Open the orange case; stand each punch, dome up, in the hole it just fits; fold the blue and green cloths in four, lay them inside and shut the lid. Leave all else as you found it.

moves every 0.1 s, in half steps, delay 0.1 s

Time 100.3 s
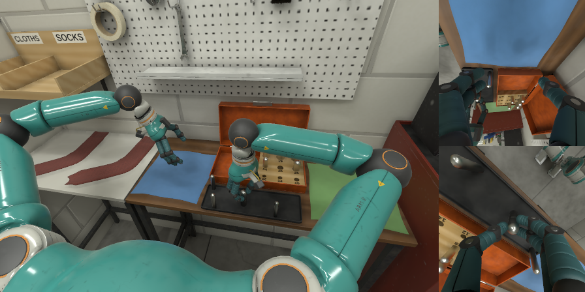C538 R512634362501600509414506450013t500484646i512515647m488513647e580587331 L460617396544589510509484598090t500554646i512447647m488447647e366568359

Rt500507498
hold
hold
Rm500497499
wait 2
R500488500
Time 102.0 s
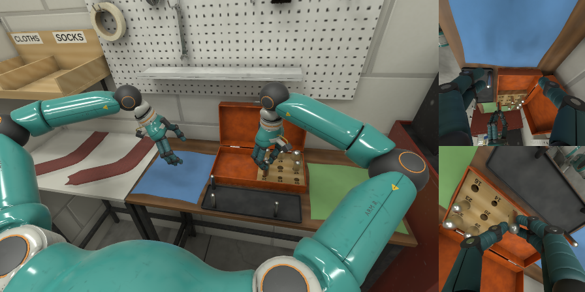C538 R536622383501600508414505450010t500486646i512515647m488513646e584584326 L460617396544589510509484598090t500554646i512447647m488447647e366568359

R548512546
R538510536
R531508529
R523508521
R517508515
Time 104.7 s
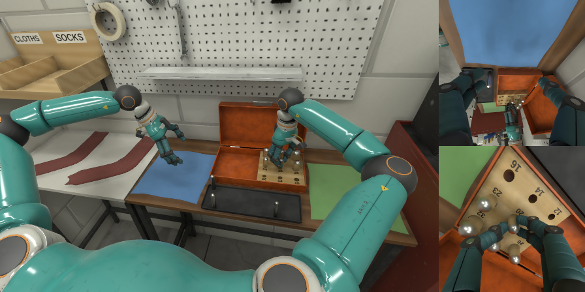C538 R548634395500600504413502450010t500486646i512515647m488513646e583590329 L460617396544589510509485598090t500554646i512447647m488447647e366568359

R500500498
hold
R500500500
hold
Rt500505498i500495498m500497499
Rt500502500i500498500m500499500
Rt500499500i500501500m500501500
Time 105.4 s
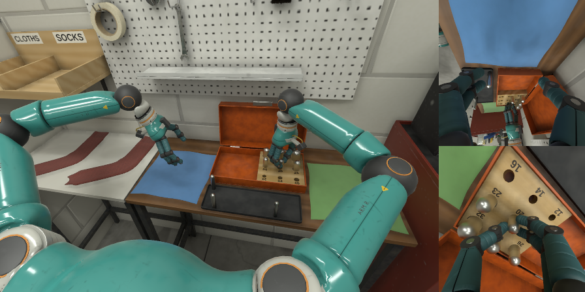C538 R548634395500600504414502450010t500486646i512515647m488513646e583591329 L460617396544589510509485598090t500554646i512447647m488447647e366568359

Rt500498500i500502500m500502500
Rt500497500i500503500m500504500
Rt500496500i500504500m500505500
Rt500494500i500505500m500505500
Ri500503499
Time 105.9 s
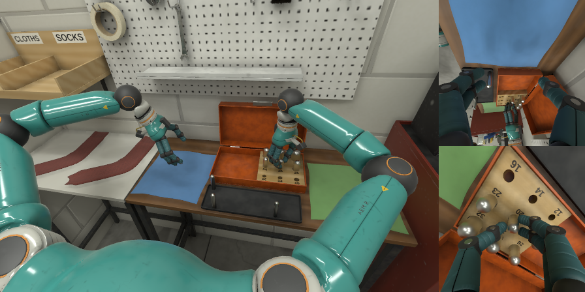C538 R548634395500600504414502450020t500481646i512519647m488519647e583590329 L460617396544589510509484598090t500554646i512447647m488447647e366568359

hold
hold
R500498500
R500488500
R500476500
R500466500
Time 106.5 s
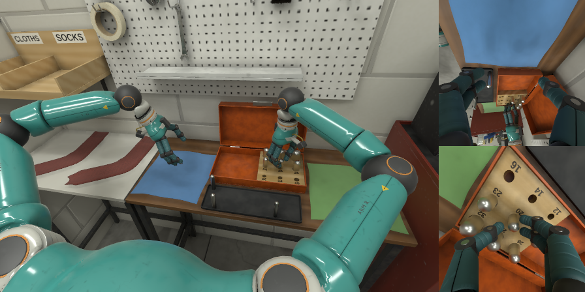C538 R548632395500600504414502450025t500478646i512521646m488520647e583590329 L460617396544589510509485598090t500554646i512447647m488447647e366568359

R500462498
R500474498
hold
hold
hold
R481490483t500499499i500501500m500502500
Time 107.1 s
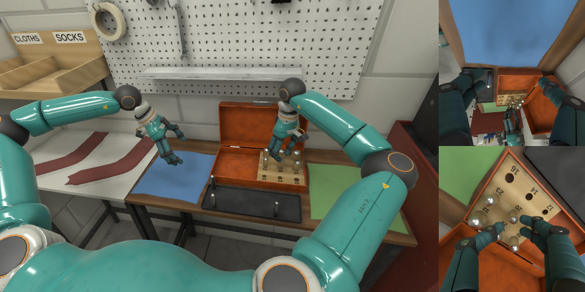C538 R548626395500600504414502450025t500478646i512521646m488520647e582587329 L460617396544589510509485598090t500554646i512447647m488447647e366568359

R458480468
R436476465
R416482470t500499500i500501500
R403486477498500500500e467488532
R395490479496500502500e456472536
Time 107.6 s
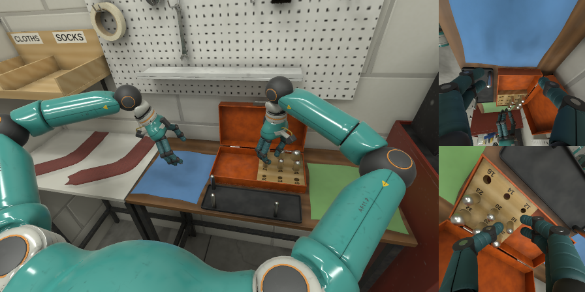C538 R532622387500600504414502450028t500477645i512522647m488522647e578585333 L460617396544589510509485598090t500554646i512447647m488447647e366568359

R393494481e452472536
R397498483498500500500e446484541
R403500487e442486541
R411504490498500500500
R426506492
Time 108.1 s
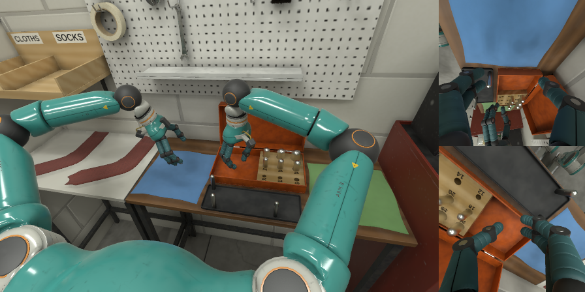C538 R507621383501600502413502450028t500477645i512522647m488522647e566580341 L460617396544589510509485598090t500554646i512447647m488447647e366568359

R438508491498500502500
R450508492
R462510494498498500500
R474512495
R484512495
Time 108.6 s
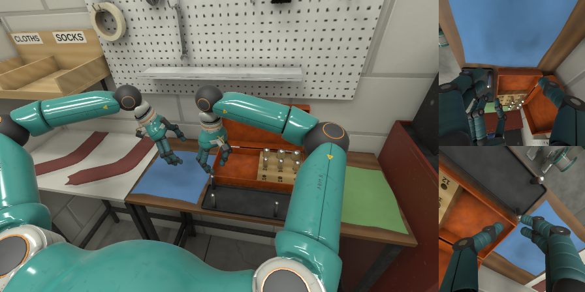C538 R490623381500600501414501450028t500477645i512522647m488522647e555580348 L460617396544589510509485598090t500554646i512447647m488447647e366568359

R490510496
R496508498
hold
hold
R500500500
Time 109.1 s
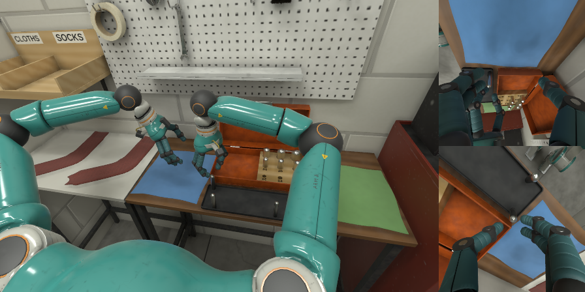C538 R488625380500600501414501449028t500477645i512522647m488522647e553581349 L460617396544589510509484598090t500554646i512447647m488447647e366568359

hold
R500502500
R502514498
R502526498
R502530500
R500528500
R500524500
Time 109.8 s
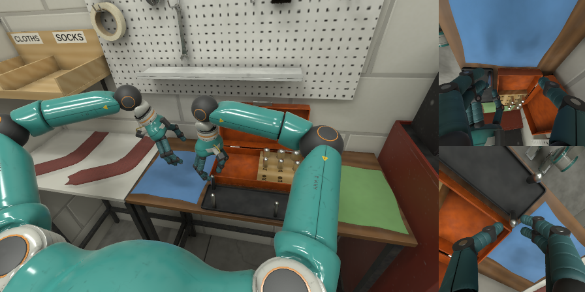C538 R488630380500600500414501449028t500477645i512522647m488522647e555584349 L460617396544589510509485598090t500554646i512447647m488447647e366568359

R500518500
R500510500
R500506500
hold
hold
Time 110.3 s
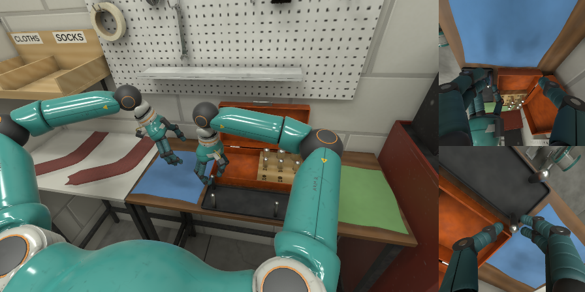C538 R488634380500600501414501449028t500477645i512522647m488522647e555586349 L460617396544589510509484598090t500554646i512447647m488447647e366568359

hold
Rt500503499i500497499m500497499
Rt500502500i500498500m500498500
Rt500503500i500498500m500498500
Ri500498501m500498501
Rt500504500i500496500m500496500
Rt500504500i500495500m500495500
Rt500504501i500495500m500494500
Rt500504500i500495500m500495500
Rt500504500i500495500m500495500
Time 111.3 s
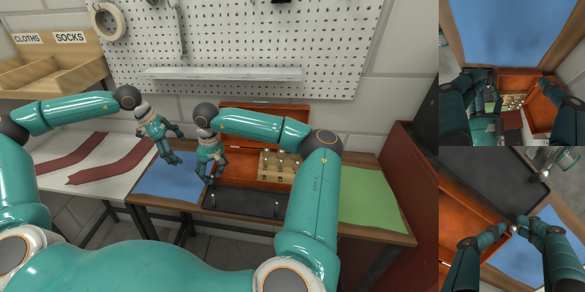C538 R488634380500600501414501449014t500484646i512515647m488515647e555586349 L460617396544589510509484598090t500554646i512447647m488447647e366568359

Rt500505500i500495500m500495500
Rt500505500i500495500m500495500
Rt500499500i500495500m500499500
Rt500502499i500498499m500497499
Rt500505498i500497498m500496498
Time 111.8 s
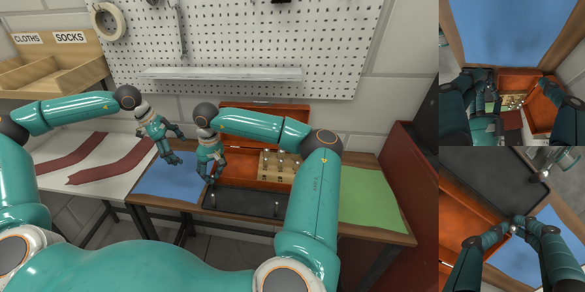C538 R488634380500600501414501449007t500486646i512510647m488511647e555586349 L460617396544589510509484598090t500554646i512447647m488447647e366568359

Rt500505498i500499499m500498499
Rt500505498i500498499m500497499
Ri500497499
Rt500504499
hold
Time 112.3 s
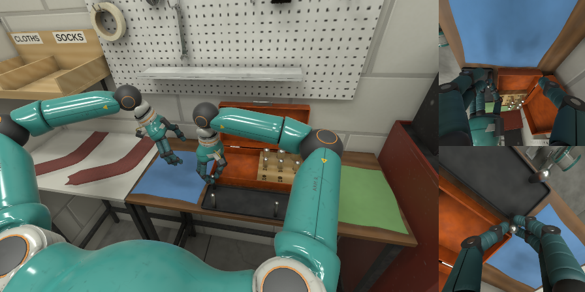C538 R488634380500600501414501449006t500488645i512511647m488511647e555586349 L460617396544589510509484598090t500554646i512447647m488447647e366568359

hold
R500488500
R502474500
R516458499
R536450500t500504498
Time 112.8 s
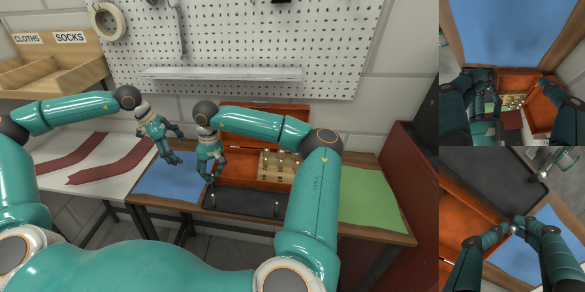C538 R488631380500600501414501449006t500488646i512511647m488511647e555584349 L460617396544589510509485598090t500554646i512447647m488447647e366568359

R562458501t500505498i500496498m500496498
R582472502
R596484501
R604492501498500500500i500496499
R604498499
